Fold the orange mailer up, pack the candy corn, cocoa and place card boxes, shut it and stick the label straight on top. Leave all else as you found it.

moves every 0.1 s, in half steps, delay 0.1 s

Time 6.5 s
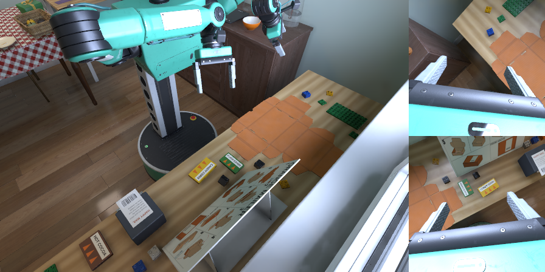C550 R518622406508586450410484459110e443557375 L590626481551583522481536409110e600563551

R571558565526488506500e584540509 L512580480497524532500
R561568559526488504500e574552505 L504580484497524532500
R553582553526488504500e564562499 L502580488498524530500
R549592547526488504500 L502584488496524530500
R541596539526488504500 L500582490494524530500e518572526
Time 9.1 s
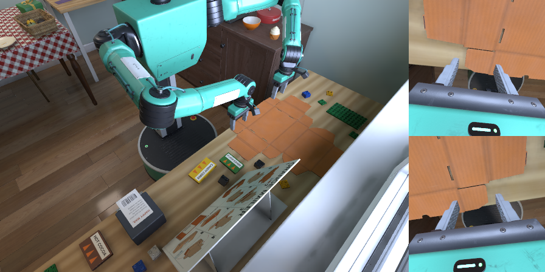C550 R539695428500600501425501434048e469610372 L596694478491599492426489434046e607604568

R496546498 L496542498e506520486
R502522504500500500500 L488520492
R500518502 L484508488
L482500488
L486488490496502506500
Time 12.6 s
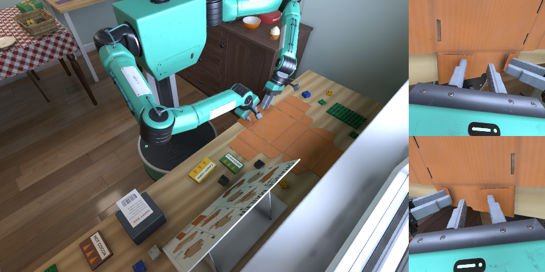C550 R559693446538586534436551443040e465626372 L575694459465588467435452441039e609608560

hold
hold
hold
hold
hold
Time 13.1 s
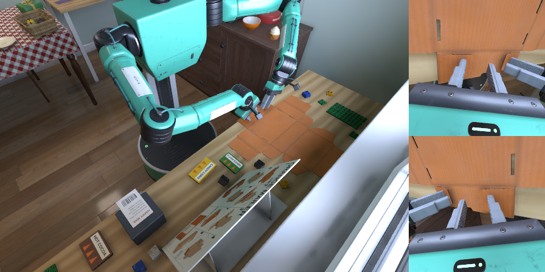C550 R559693446538586534435551443040e466626372 L575693459465588468435452441040e609608560

R490470494494500506500 L506472510502500498500
R478442484488500512500 L520444524508500492500
R457432467482500520500 L541434543514500484500
R441444447480500524500 L559444549520502478500
R467454425482500522500 L576454519520500478500e500474494
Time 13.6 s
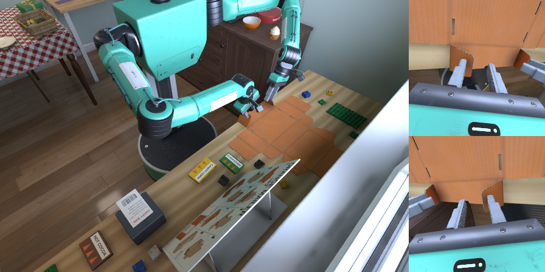C550 R551682439526594523430535438040e465613369 L583682466474594476430465438040e607604567

R507464410486500518500 L586464479516500482500e511470456
R538480405488500516500 L587478447514500486500
R550490405488500514500 L585490435512500486500
R553496409488500514500 L581496431512500486500
R553498411488502514500 L579498431512500484500e512486398
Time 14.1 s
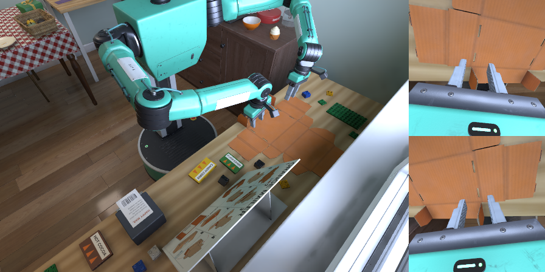C550 R561677415513599512426517435040e469607372 L607677455487598489427483434040e611599550

R555500411488502514500 L577500427510500484500e506482394
R553502417488500512500 L573502431510500486500
R533502449 L545500457506500490500
R510498482 L514498484
R498496500
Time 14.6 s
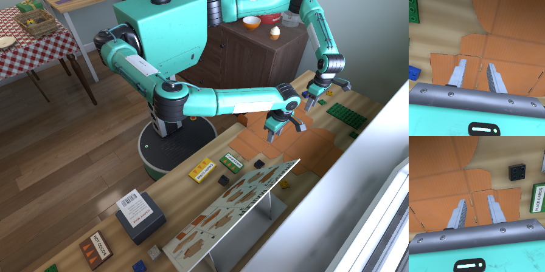C550 R572678398504600505425506434040e478607379 L621678441496600496426494433040e611596532

L496496502
R498506498498500500500 L500504502500500500500
R492538490498500502500 L512534506498500504500
R486568482496500504500 L522564512496500506500
R482586478496500506500 L526580518494500506500
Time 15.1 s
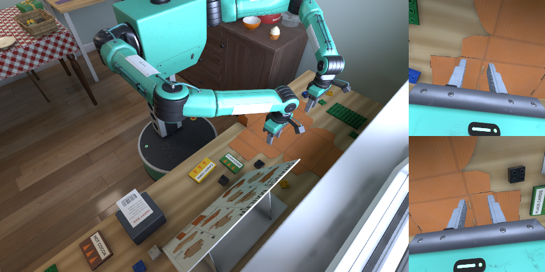C550 R570685396503600503425504434040e478611379 L624685443493600495426492434040e612600532

R482582480496500506500 L524576516494500506500e502536500
R490566490496500502500 L512558508e500526494
R498546500 L496540498498498500500
R500524504 L486520492
L484502488
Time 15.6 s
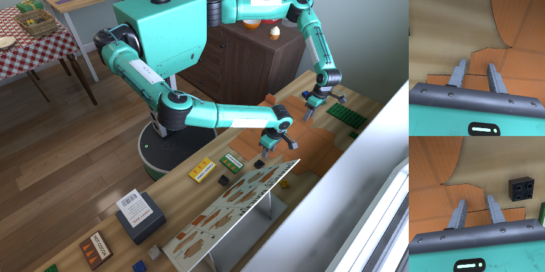C550 R569699394501600500425501434039e479618380 L626698444491599492427488433041e612606532

L484496488
L488484492498502504500
L490466492488502514500
L486452488478500524500
L478448482474500528500
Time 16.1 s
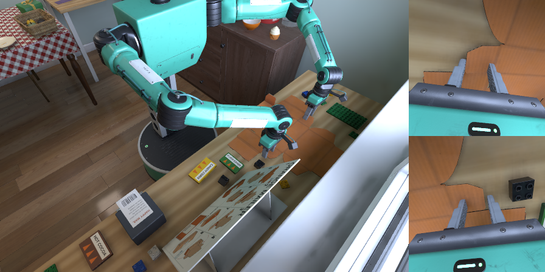C550 R569699394501600501425501434039e479618380 L625692443483597485428478435041e612607535

L468446474474500530500e500510522
L457454463474500530500e500512512
L447466455474500530500e500520502
L441490449478500524500e500526490
L441518449486500516500e500526474
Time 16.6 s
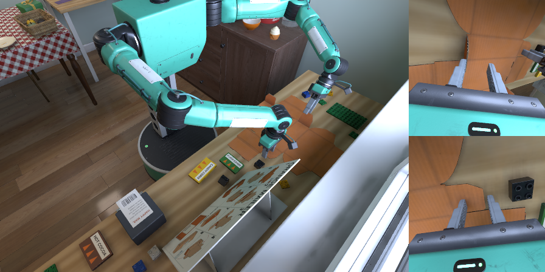C550 R569699394501600500425501434039e479618380 L615680434462586465437448442038e612609539

L445546453494500506500e501526460
R498508502502500500500e502502502 L457554461500500498500e499520454
R498506500508500492500 L470550476504500492500
R498502502514500484500 L482548486506500492500
R504500506510500486500 L490532496506500494500
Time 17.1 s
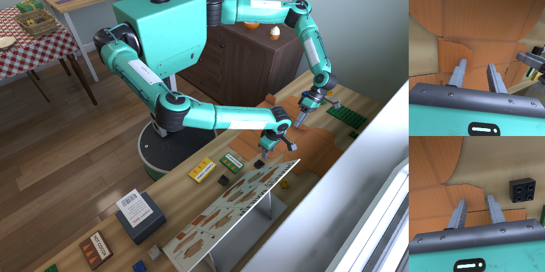C550 R569699394507600506426509434040e476619377 L606693426463586466436450442039e612613530

R510498512 L494514500
R512492514
R506480508504502496500
R508464510512500486500
R512454512520500476500 L494512500
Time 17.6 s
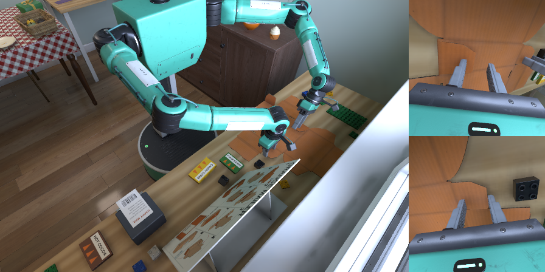C550 R570696395512599510426516435042e474618376 L606694426465588467435452441039e612613529

R520448520526500470500
R528446528528500468500
R539454539527498466500
R547470545526498468500
R555492551520500476500
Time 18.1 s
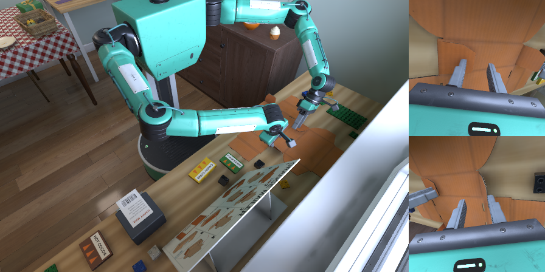C550 R578682402536588531434548442040e466622371 L606694426465588467435452441039e612613529

R557516551514500484500
R551544547506500494500
R539558537498500502500
R526552524492500506500
R514548514492500508500
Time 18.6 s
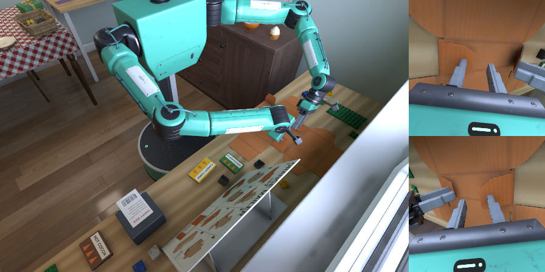C550 R589692413539586534436552443040e477630380 L606694426465588467435452441039e612613529

R504530504
hold
hold
R488474492496500504500 L506474510504500498500
R474440480492500510500 L520440522508500492500
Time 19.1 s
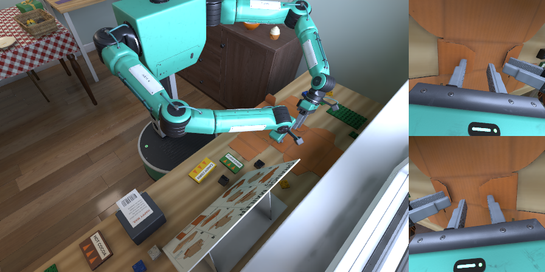C550 R589693412536588531434547442040e478629381 L607693426465588468435453441040e612612529

R453424461486500518500 L543424541514500482500e500444520
R431436457480500524500e482424476 L551436555520502478500
R418452489478502522500 L541456545526502482500
R415466533480502516500 L520478526530502492500
R417482565482500514500 L506488514532504497500
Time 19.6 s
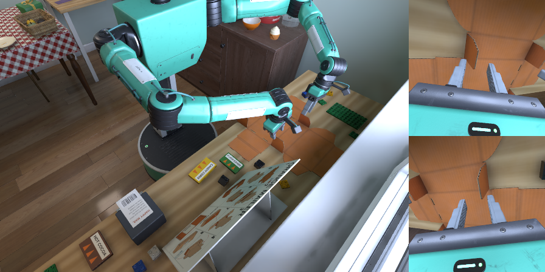C550 R573679409521597515427526436040e472610374 L617679436477596486429474435040e612601531

R419494579482500514500 L502488512532504499500
R423502587482502514500 L498490512530504498500
R423502589482502514500 L496494510530504498500
R427504589482500512500 L492502508530504498500
R431506585484500512500 L488506504528504498500
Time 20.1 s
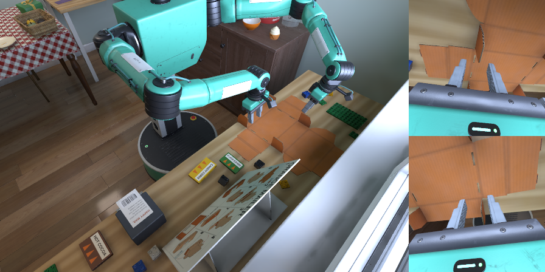C550 R553679430510599498425506434040e475600376 L617678439478596515426493433040e610598518

R455504553490500508500 L490504502518502498500
R482500518
hold
R498498500
R498500500500500500500 L498502500502500500500
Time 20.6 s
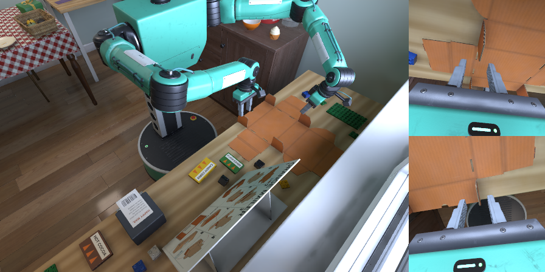C550 R547679437507600494425501434040e478599379 L616679439479595522426499433040e609598513

R496510502492500494500 L498520500512500510500
R494522504486500488500e512494510 L498540498524500520500
R494526504484500484500 L500552496530500524500
R494526502482500484485 L500550496530500524485
R492526506482500484500 L498550498530500526500
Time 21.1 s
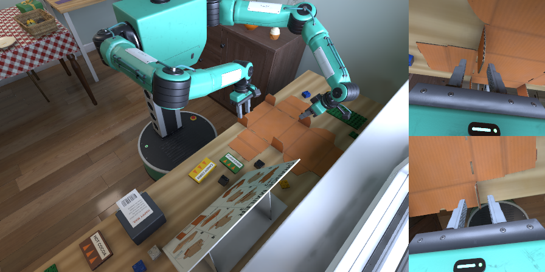C550 R546685437517597482425501434036e480597381 L617689438463584540426500433026e604609497

R494522506482500486500 L498544498526500524500
R496514504 L496528500518500514500
R496504502496500496500
hold
R498498500500500500475 L496496502498500500475
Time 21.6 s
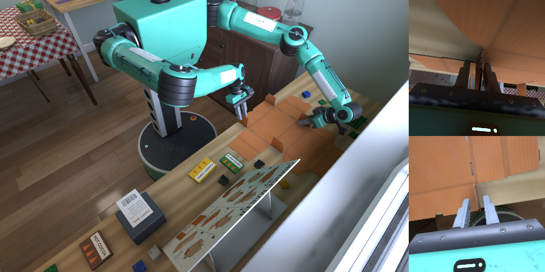C550 R545688438523594475425501434025e483598383 L617695438454573550426500432025e598621485

hold
R498498500
hold
R498498500502500502500 L498498500500500498500
R502494496512500510500 L498496502492500490500e512478514
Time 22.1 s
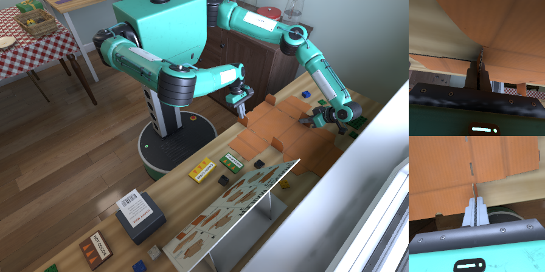C550 R546688438523594475425500434002e483598383 L617695438454573550426499433003e598621485

R504490490524500520500 L496494502484498484500
R506490488530500524500 L496494504478498482500
R508490488530502524500 L496494504478500482500
R510490486532502526500 L496494504476500480500
R508492486532502526500 L496494502478500482500
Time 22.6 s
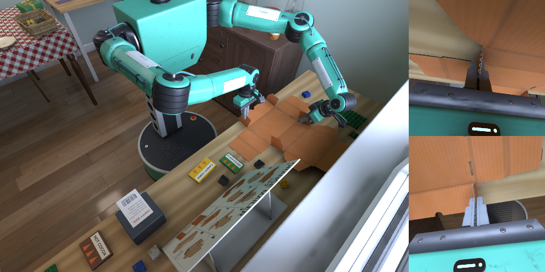C550 R548686435501600500425500434002e478603379 L616694439467587536426500433003e605610499

R508494486530502524500 L494494502480500484500
R510496486530500524500 L494494502480500484500
R510498486530500526500 L494494504480500484500e511476540
R510498486530502524500 L496494504480500484500
R510500486530502524500 L496496504480500484500
